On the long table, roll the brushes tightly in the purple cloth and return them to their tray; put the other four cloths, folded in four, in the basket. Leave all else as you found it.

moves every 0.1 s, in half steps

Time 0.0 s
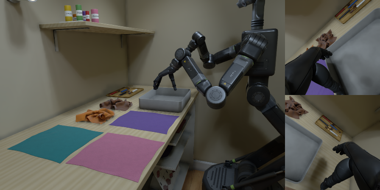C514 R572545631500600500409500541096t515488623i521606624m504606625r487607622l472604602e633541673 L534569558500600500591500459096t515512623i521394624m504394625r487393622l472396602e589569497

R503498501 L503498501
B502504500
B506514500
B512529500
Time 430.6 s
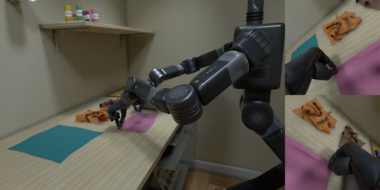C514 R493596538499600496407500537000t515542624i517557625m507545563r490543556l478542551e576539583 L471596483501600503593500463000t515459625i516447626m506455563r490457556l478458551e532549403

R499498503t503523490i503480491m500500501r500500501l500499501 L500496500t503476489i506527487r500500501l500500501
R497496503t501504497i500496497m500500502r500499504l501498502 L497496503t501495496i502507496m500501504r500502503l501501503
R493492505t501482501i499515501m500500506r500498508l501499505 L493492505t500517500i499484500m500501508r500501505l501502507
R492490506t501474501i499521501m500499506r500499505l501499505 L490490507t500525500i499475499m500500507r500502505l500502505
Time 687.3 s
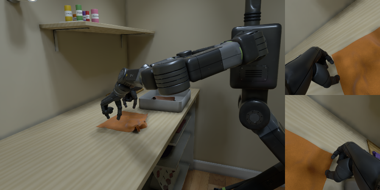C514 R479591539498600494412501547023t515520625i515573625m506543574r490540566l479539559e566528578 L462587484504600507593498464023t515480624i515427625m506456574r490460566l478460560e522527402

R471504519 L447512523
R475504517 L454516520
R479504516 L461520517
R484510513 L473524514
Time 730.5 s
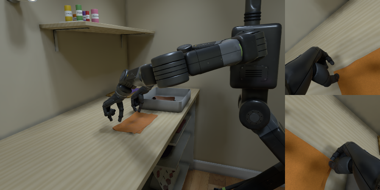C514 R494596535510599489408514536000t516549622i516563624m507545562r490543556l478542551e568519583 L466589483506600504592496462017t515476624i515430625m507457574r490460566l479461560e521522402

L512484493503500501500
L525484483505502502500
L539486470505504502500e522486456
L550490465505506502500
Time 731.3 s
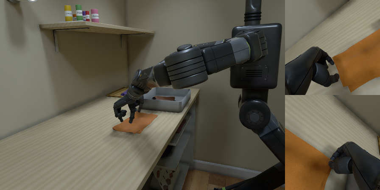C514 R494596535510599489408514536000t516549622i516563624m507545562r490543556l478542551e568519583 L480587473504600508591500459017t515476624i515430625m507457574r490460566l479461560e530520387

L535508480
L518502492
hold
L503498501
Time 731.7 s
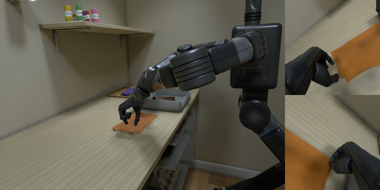C514 R494596535510599489408514536000t516549622i516563624m507545562r490543556l478542551e568519583 L486589469504600508591499459017t515476624i515430625m507457574r490460566l479461560e533520384

hold
L503500501t500499500i500502500
L501512502500498500500t500496499i500504499r500500499l500500499
L502526504t500499500i500501500r501500500l501500500
L502532504500498500500t500497499i500504499r500500499
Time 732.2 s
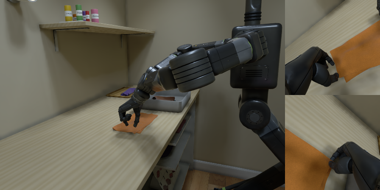C514 R494596535510599489408514536000t516549622i516563624m507545562r490543556l478542551e568519583 L486592470505600508592499460014t515473624i515433625m507457574r490460566l479461559e532521384

L501528502t501493499i501508499m500500497r500500498l500500498
L503526501t500500501i500501500m499500500r499500500l499500500
L503522501t500503501i500496501r500500501l500500501
L503518501
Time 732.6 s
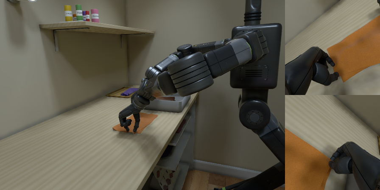C514 R494596535510599489408514536000t516549622i516563624m507545562r490543556l478542551e568519583 L486598470505600508592499460011t515472624i516435625m506457573r490460565l478461559e532524386

L502512499
hold
Li499496501
hold
Li498495501
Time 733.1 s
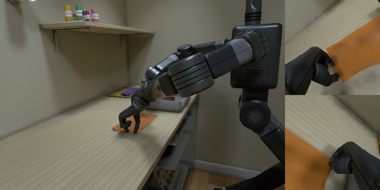C514 R494596535510599489408514536000t516549622i516563624m507545562r490543556l478542551e568519583 L485598470504600509592500460013t515474624i515435625m506457574r490460566l479461560e532524386

Li498494501
Lt500496500i500501501
Li500502501
Lt500496500i500503500
Lt500496500i500504500
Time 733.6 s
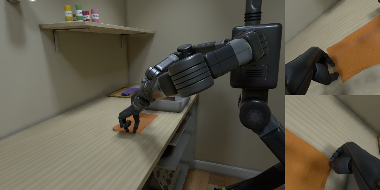C514 R494596535510599489408514536000t516549622i516563624m507545562r490543556l478542551e568519583 L485598470503600509592500460008t515470624i516437625m506457574r490460566l479461560e532524386

Li500504500
L506508499t500496500i500504500
Li500505500
Lt500496500i500501500
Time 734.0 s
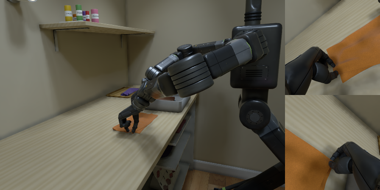C514 R494596535510599489408514536000t516549622i516563624m507545562r490543556l478542551e568519583 L485598470503600509592501461003t515466624i516440626m506457574r490460566l479461560e532525386

Lt500496500
Lt500496500i500499500
Lt500496500
Lt500496500
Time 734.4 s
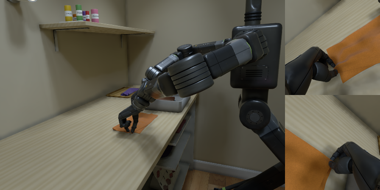C514 R494596535510599489408514536000t516549622i516563624m507545562r490543556l478542551e568519583 L485598470503600509592500461000t515462624i516440626m506457574r490460566l479461560e532525386

Lt500496500
Lt500495500
Lt500495500
Lt500495500
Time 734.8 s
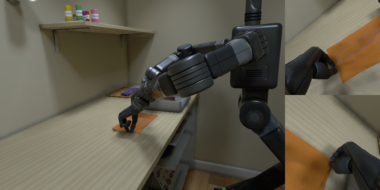C514 R494596535510599489408514536000t516549622i516563624m507545562r490543556l478542551e568519583 L485598470503600509592500461000t515458625i516440626m506457574r490460566l479461560e532525386

Lt500495500
Lt500497498i500505499l500500499
Lt501490496i502513497m501500498r500500498l500500498
Lt502483493i503519494m501500497r500500497l501500497
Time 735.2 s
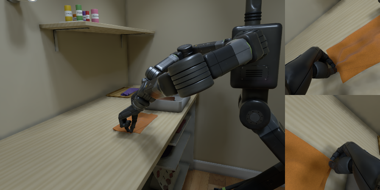C514 R494596535510599489408514536000t516549622i516563624m507545562r490543556l478542551e568519583 L485598470503600509592500461000t515456625i516442626m506457573r490460565l478461559e532525386

Lt502481493i503519493m500500497r500500497
Lm500500497r500500497l501499497
Lm500500497r500500497
Lm500500497r500500497l500500498
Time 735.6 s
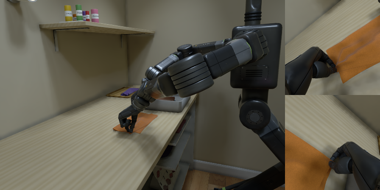C514 R494596535510599489408514536000t516549622i516563624m507545562r490543556l478542551e568519583 L485598470503600509592500461000t514455625i516442626m506456570r490460561l479460555e532524386

Lm500500497r500500497l500500498
Lm500500497l500500498
Lm500500497r500499497l500499498
Lm500500497l500499498
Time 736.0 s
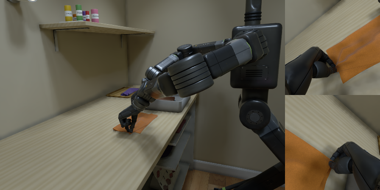C514 R494596535510599489408514536000t516549622i516563624m507545562r490543556l478542551e568519583 L485598470503600509592500461000t515455625i516442626m507456566r490460558l479460553e532524386

L507502497
L508496499m500499498r499499499l500499499
L506488499l500499499
L506480499r500499499e497486499
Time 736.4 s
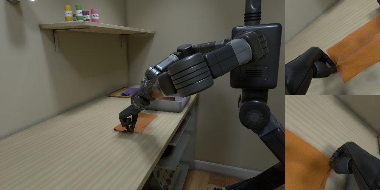C514 R494596535510599489408514536000t516549622i516563624m507545562r490543556l478542551e568519583 L486597470504600508592499460000t515455625i516442626m507455563r490459556l478458551e532524385

L508476499r500498499
L513478501
L519484503m500500499
L522492501
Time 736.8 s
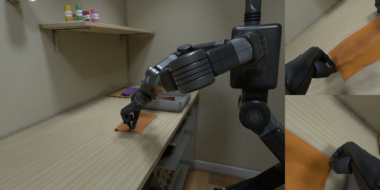C514 R494596535510599489408514536000t516549622i516563624m507545562r490543556l478542551e568519583 L488594470504600508592499461000t515456625i516442626m507455563r490457556l478458551e533522384

L522502499
L519508498
L517512499
L513510501
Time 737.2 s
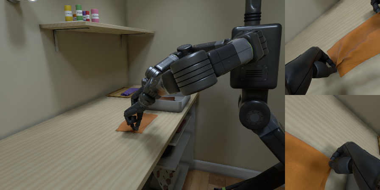C514 R494596535510599489408514536000t516549622i516563624m507545562r490543556l478542551e568519583 L492596469504600508592499460000t515456625i516442626m507455563r490457556l478458551e534523383

L507506501
hold
hold
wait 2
L502496499496500491500
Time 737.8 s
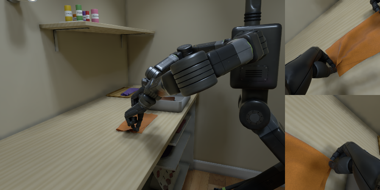C514 R494596535510599489408514536000t516549622i516563624m507545562r490543556l478542551e568519583 L492596469504600508592499461000t515456625i516442626m507455563r490457556l478458551e534523383

L502492499493500483500
L501488502490502476500
L501488502487504475500
L499490503487504471500
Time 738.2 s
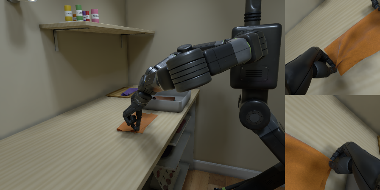C514 R494596535510599489408514536000t516549622i516563624m507545562r490543556l478542551e568519583 L492595469519598501590483460000t515456625i516442626m507455563r490457556l478458551e530521387

L501494502487502471500
L500500504488502472500
L500506504491502480500
L499510503497502493500
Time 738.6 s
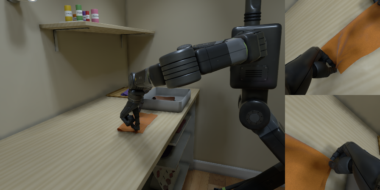C514 R494596535510599489408514536000t516549622i516563624m507545562r490543556l478542551e568519583 L492595469537593494584464461000t515456625i516443625m507455562r490457556l478458551e526520392

L498510501502500504500
L501506502503500507500
hold
hold
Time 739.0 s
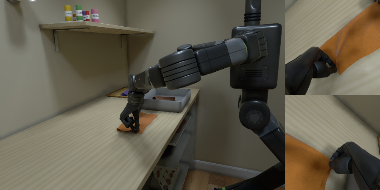C514 R494596535510599489408514536000t516549622i516563624m507545562r490543556l478542551e568519583 L492597469535594495585466460000t515456625i516443625m507455562r490457556l478458551e526521392

hold
L504496498502498510500t502485494i503514494m500500501r500500501l500500501
L507494497506498519500t501501499i501502498m500500504r500501502
L513492494511496526500t500518500i499487500m500501508r500502505l501502504e521494469
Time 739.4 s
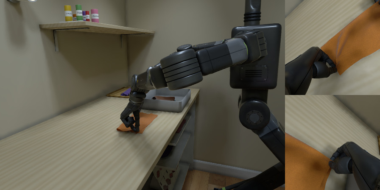C514 R494596535510599489408514536000t516549622i516563624m507545562r490543556l478542551e568519583 L492597469529596496587472460000t515456625i516442625m507455564r490457557l478458552e528521390

L514488496512498528500t500523500i498482500m500501509r500502508l501503507
L512484497510500524500t500524500i499483501
L509480500506500519500t500513499i500492500m500501503r500501505
L505478502505502515500i500498500m499500502r500500502l500500502
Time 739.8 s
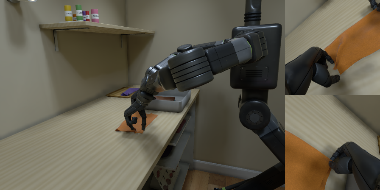C514 R494596535510599489408514536000t516549622i516563624m507545562r490543556l478542551e568519583 L493594469513599503591490459026t515481625i515425625m507457573r490460565l479461558e532520384

L504478505503504512500t500501500
L503480503502504510500
L505482502501504508500
L503484501499502507500
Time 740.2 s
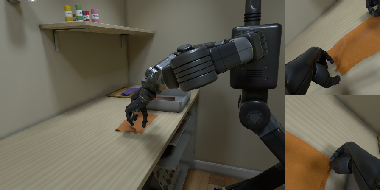C514 R494596535510599489408514536000t516549622i516563624m507545562r490543556l478542551e568519583 L493590469505600505590497457027t515482625i515424625m506456574r490459566l478461560e534520383

L503486501501502506500
L503490501
L503494501
hold
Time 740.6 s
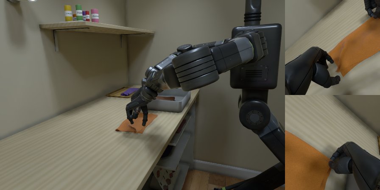C514 R494596535510599489408514536000t516549622i516563624m507545562r490543556l478542551e568519583 L493589469503600505590500456027t515482625i515424625m506456574r490459566l478461560e534520382

hold
L503498501
L502504499500494500500t500494500i500505500
L499516498502484499500
L497524497504474498500t500494500i500505500
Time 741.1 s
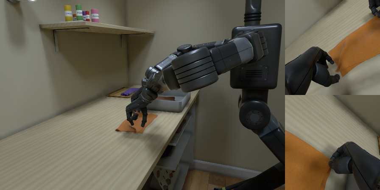C514 R494596535510599489408514536000t516549622i516563624m507545562r490543556l478542551e568519583 L493591469503600506593500463020t515477625i515428625m506456574r490459566l478461560e534521382

L497528497504470498500t500499500i500502500
L499526498504476500500t500495499i500505499
L502522499t500498500i500502500
L504518500500496500500t500496499i500504499
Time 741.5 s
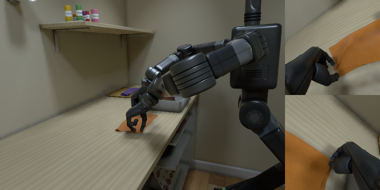C514 R494596535510599489408514536000t516549622i516563624m507545562r490543556l478542551e568519583 L492596469502600509597500476015t515473624i516431625m506456574r490459566l478461560e533524384

L503514501t501491498i501509498m501500498r500500498l501499498
L503510501t500499500i499500500m501500500r500501500l501500500
Lt500497500i500503500m500500499r500500499l500500499
Lt499506501i499496501m500500501r500500501l500500501
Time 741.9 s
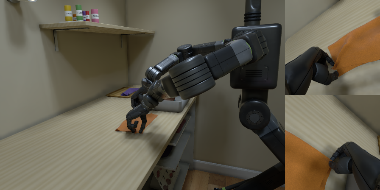C514 R494596535510599489408514536000t516549622i516563624m507545562r490543556l478542551e568519583 L492598469502600509597500476009t516469624i515434625m507457573r490460565l479461559e533525385

Lt499506501l500500501
Lt499507501
Lt499505501
hold
Lt500503500
Lt500495500i500504500
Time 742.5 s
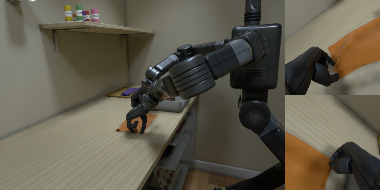C514 R494596535510599489408514536000t516549622i516563624m507545562r490543556l478542551e568519583 L492598469502600509597500476016t515475625i515433625m507456574r490460566l479461560e533525385

Lt500494500
hold
Lt500495500i500504501
Lt500495500
